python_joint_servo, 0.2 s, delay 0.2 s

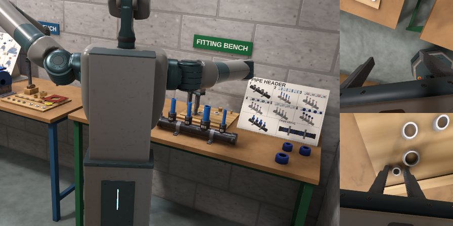R joints 85 49 -99 87 -92 77 -91, 656 -365 27, 0 0 -100, -78 -63 0, 42. L joints -41 131 21 102 118 -60 26, 569 448 179, 0 0 -100, 0 -100 0, 128. Torso joints 676. Base. Camera -1213 -61 717, 93 -9 -35, -6 -99 8
right.servo_j([1.490, 0.860, -1.723, 1.515, -1.612, 1.350, -1.588])
right.gripper.move(0.042)
left.servo_j([-0.708, 2.289, 0.368, 1.773, 2.060, -1.053, 0.456])
left.gripper.move(0.128)
torso.move(0.676)
base.move(0.000, 0.000, 0.000)

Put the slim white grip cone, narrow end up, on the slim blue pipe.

right.servo_j([1.488, 0.858, -1.723, 1.513, -1.613, 1.349, -1.588])
right.gripper.move(0.001)
